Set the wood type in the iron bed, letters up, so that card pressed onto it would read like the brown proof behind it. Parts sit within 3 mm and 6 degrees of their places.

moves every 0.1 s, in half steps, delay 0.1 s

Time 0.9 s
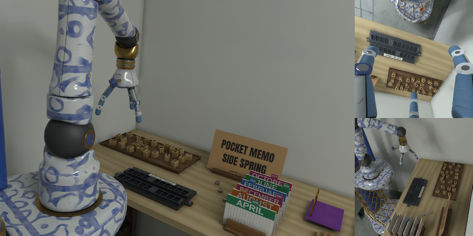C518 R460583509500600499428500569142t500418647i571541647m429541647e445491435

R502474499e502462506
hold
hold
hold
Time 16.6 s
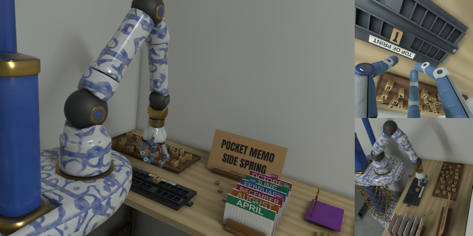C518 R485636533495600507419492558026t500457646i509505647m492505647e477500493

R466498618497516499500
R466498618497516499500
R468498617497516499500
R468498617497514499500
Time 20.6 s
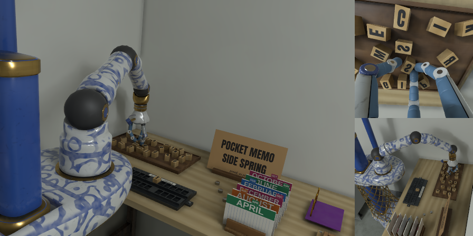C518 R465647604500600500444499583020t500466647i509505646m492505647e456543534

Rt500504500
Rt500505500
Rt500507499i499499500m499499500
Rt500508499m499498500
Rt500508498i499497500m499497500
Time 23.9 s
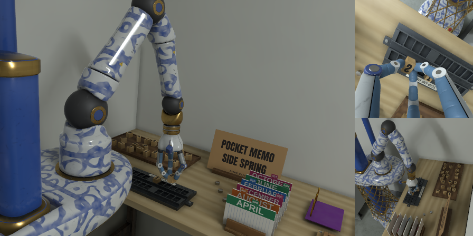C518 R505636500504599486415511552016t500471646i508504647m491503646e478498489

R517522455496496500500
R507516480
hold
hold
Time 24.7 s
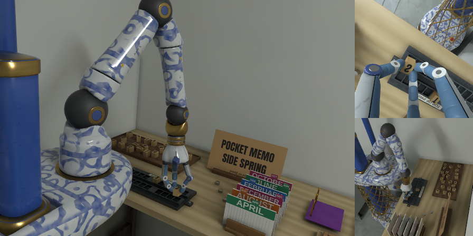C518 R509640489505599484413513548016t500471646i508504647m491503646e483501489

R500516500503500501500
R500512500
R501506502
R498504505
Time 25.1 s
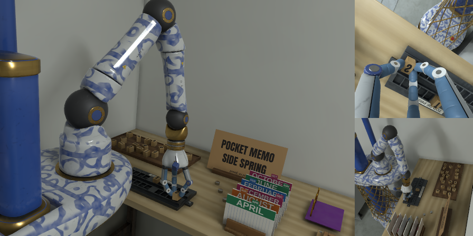C518 R509644489505599485413512548016t500471646i508504647m491503646e486503491

R497502508
R499502503505500502500
R501504497510500505500
R502506493518500508500
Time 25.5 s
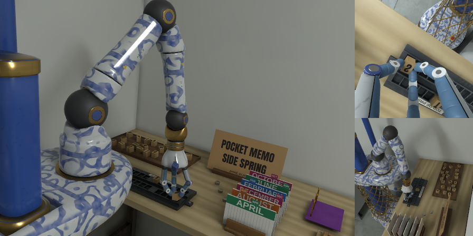C518 R509644490504599486413511548016t500471646i508503647m491503646e487504490

R503506492521500509500
R503504492518500508500
R502504495513500506500
R501502497508500503500
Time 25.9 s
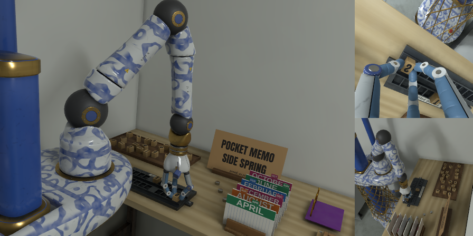C518 R509646489499600498413500549016t500471646i508503647m491503646e495504478

hold
hold
hold
Rt500491500i499500500m500500501
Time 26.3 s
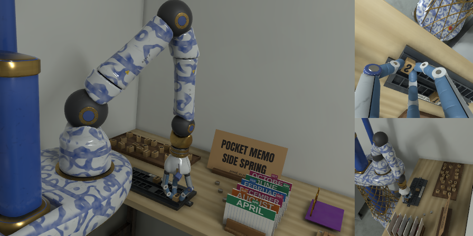C518 R509646489497600502413497549016t500471646i508503646m491503646e497504474

Ri499500500m500500501
Rt500491501i501500500m500500499
Rt500492500i501500500m500500499
Rt500496500
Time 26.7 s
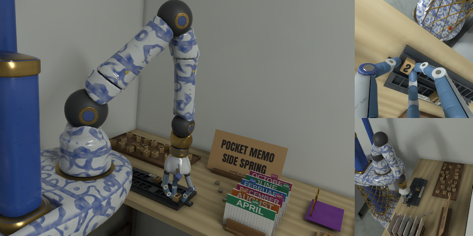C518 R509646489497600502413497549022t500461647i508503646m491503646e497504474

Rt500499500
hold
Rt500501500
Rt500501500
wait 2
R498498501
R496494501
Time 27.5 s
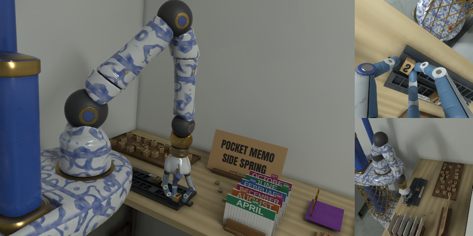C518 R509646489497600502413497549023t500460647i508503647m491503646e497504474

R496476501500502500500t500499500
R495460510500506500500t500498500i500501500m500501500
R490456547500518500500
R484462586500530500500t500498500m500502500
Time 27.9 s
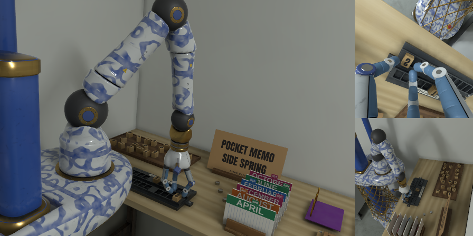C518 R508640491498600502415497552024t500458647i509504647m491503646e493500472

R480478615498538501500i500501500e458496568
R477492623499540503500e464510580
R476498627501540502500
R478498626500540500500
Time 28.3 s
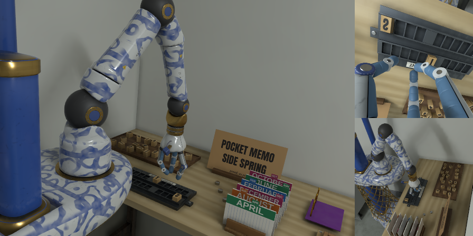C518 R504636514497600501432498573026t500457647i508505647m491505646e484499484

R477498625500540500500
R476498627500542500500
R478498626502542499500
R477498625502540499500
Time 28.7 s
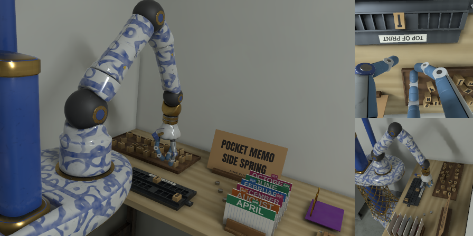C518 R499636541498600500456499590026t500457647i508505647m491505646e477505500

R477498625500540500500
R477498625500540500500
R477498625501540497500
R477498625501542497500
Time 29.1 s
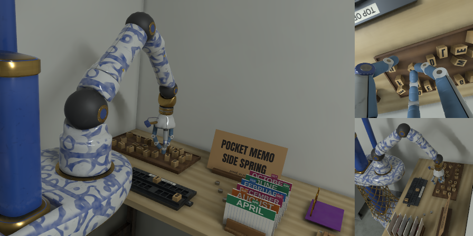C518 R494636567498600500484500599026t500457647i508505647m491505646e470514514

R477496625502542499500
R477498625502540499500
R479500624502540499500
R481504617502538499500
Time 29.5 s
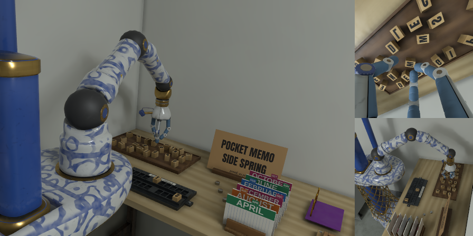C518 R489635593499600499514501599026t500457647i508505647m491505646e464529527

R487512589502530499500
R494518556502520499500
R499514526504510499500
hold
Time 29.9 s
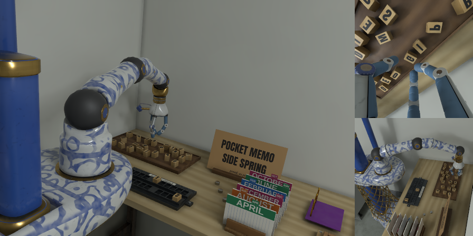C518 R486638610500600499533501594026t500457647i508505647m491505646e463552535

hold
hold
hold
hold
hold
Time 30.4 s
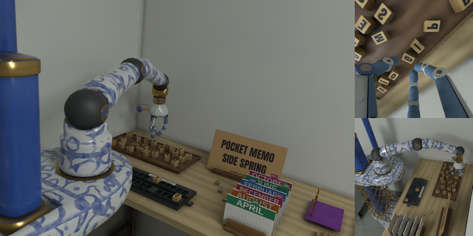C518 R486638610500600500534500594026t500457647i508505647m491505646e463553535

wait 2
R498502501502498499500
R497508503502496499500
R497514503
R498520501
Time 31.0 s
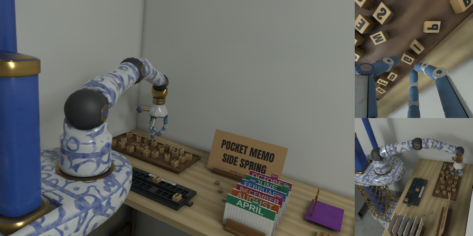C518 R486639610500600501532499595026t500457647i508505647m491505646e463553535

R500524500
R500524500
R500522500
R500518500502500499500
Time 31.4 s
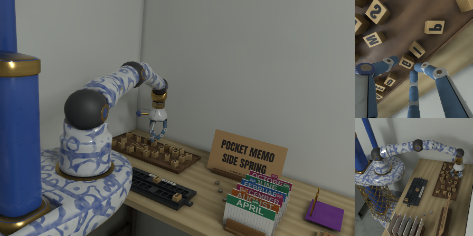C518 R486644610500600501532499595026t500457647i508505647m491505646e463556535

R500512500
R500506500
hold
hold
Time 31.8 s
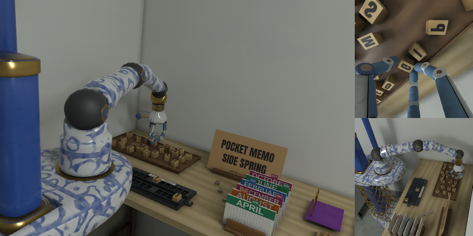C518 R486647610501600502532498595026t500457647i508505647m491505646e463557536

R502500499
hold
Rt500509500
hold
hold
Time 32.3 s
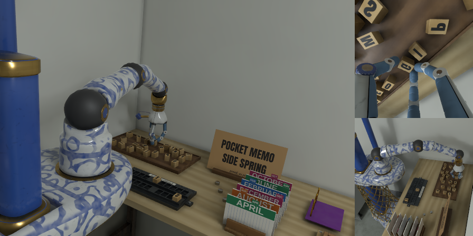C518 R486647610501600502532498595023t500462647i508505647m491505646e463558536

Rt500505500m500500501
Rt500507499m501499501
Rt500508499i500498500m502498501
Rt500509498i500497500m502496500
Rt500509497i500495499m502495498
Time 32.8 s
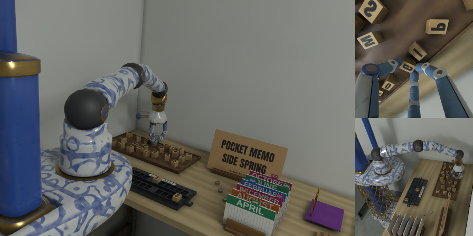C518 R486647610501600502532498595021t500466647i509506647m492507648e463558536

Rt500507497i500494498m500494498
hold
hold
hold
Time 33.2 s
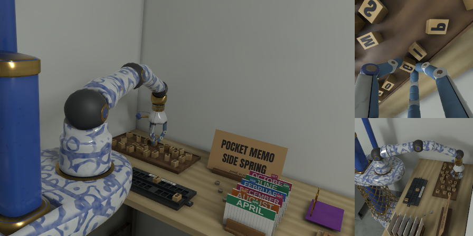C518 R486647610501600502532498595021t500466647i509506647m492506647e463558536

R500478500
R498456494
R490442469497502499500
R483440438495506498500
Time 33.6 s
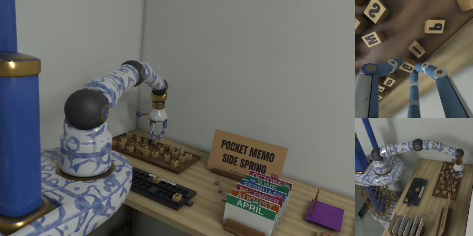C518 R486643610501600502532498595021t500466646i509505647m492505647e463554535

R474460405492508497500
R469484386492510497500
R465500376492510497500e456406457
R464502374492510497500
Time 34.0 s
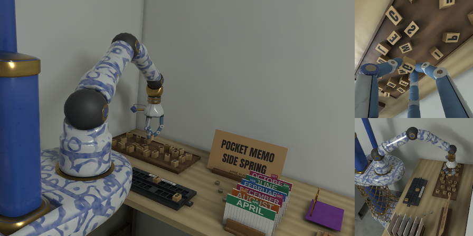C518 R481635593503600498537500593021t500466646i509505647m492505647e456529528

R464502374490510495500
R467502376490510495500
R467504376490508495500
R467502376492508495500
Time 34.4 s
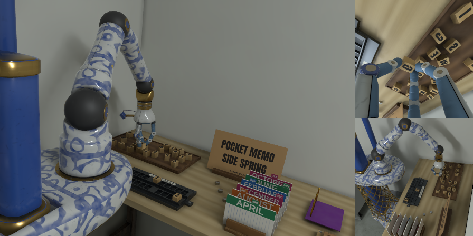C518 R474635567506600493543503590021t500466646i509505647m492505647e448514519

R465502376492510495500
R465504376492510495500
R467508380492510495500
R469512387492508497500
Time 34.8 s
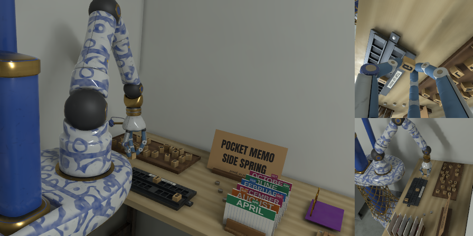C518 R467635541509599489549505587021t500466646i509505647m492505647e442504509

R477518417492506497500
R486522447495504498500
R493518477
hold
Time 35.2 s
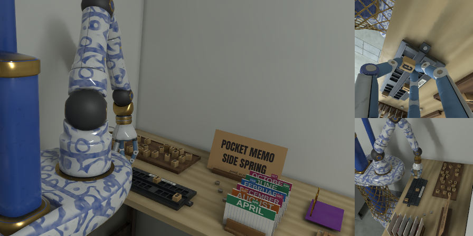C518 R463639522512598484553507585021t500466646i509505647m492505647e438502506

R500500500498500501500
hold
hold
R500508500
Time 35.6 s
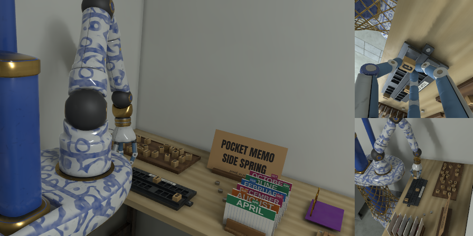C518 R462640522511598483553508584021t500466646i509505647m492505647e438502507

R500516500501498497500
R500518500
R499514498
R500510500
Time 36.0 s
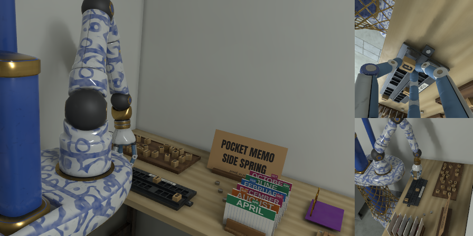C518 R462642522513598484552507585021t500466646i509505647m492505647e437504509

R501508502
R500504504
R498502507503500501500
R500502504508500503500
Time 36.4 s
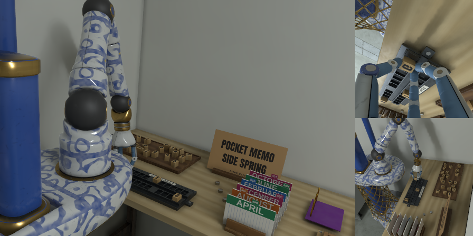C518 R462644522513598484552507585021t500466646i509505647m492505647e438506511

R503504497513500506500
R504504494517500506500
R504506494520500507500
R506506493518500508500
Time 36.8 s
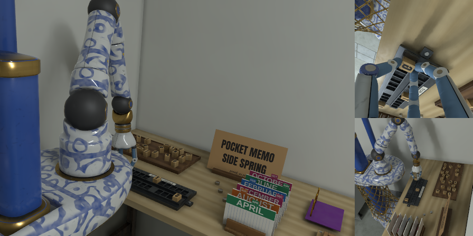C518 R462645522509599492552502585021t500465646i509505646m492505647e443504509

R505504496514500508500
R504502499508500503500
hold
hold
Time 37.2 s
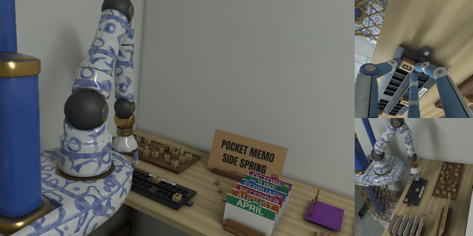C518 R463646521505600502552496585021t500465646i509504646m492505647e453503507

Rt500491500i499501500m500500499
Ri499501501m499501499
Rt500490500
hold
